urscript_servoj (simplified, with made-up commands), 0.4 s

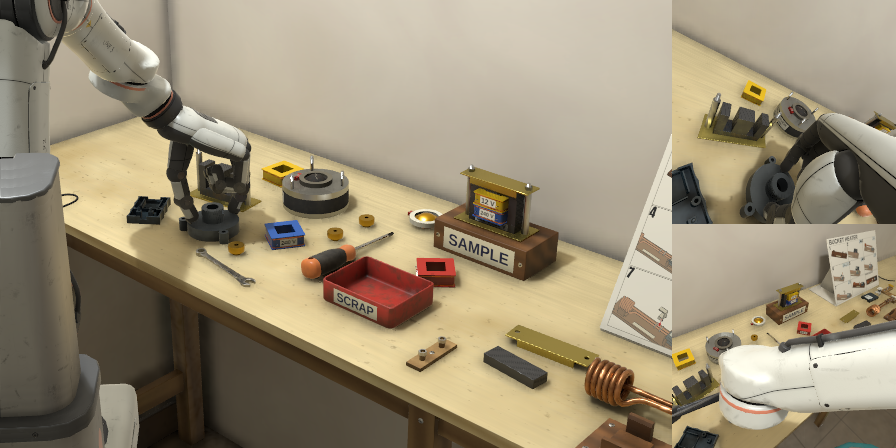R joints 12 9 115 -60 50 76, 580 -207 42, 1 0 -100, 37 -93 0, 30, tips 21 31 176, 21 103 178, 9 62 103, -14 57 91, -31 57 81. Torso joints 371. Base. Camera -1066 -263 799, 90 -8 -43, -8 -100 1
servoj([0.2017, 0.1651, 2.0096, -1.0534, 0.8717, 1.3202])
rq_move(199)
set_thumb([0.021, 0.031, 0.176])
set_index([0.021, 0.103, 0.178])
set_middle([0.009, 0.062, 0.103])
set_ring([-0.014, 0.057, 0.091])
set_little([-0.031, 0.057, 0.081])
set_torso([0.371])
set_base([0.000, 0.000, 0.0000])

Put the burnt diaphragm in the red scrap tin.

servoj([0.2035, 0.1099, 1.9619, -1.0052, 0.9568, 1.1908])
rq_move(198)
set_index([0.021, 0.102, 0.178])
set_middle([0.009, 0.062, 0.105])
set_ring([-0.014, 0.057, 0.093])
set_little([-0.030, 0.056, 0.084])
set_base([0.000, 0.000, -0.0003])
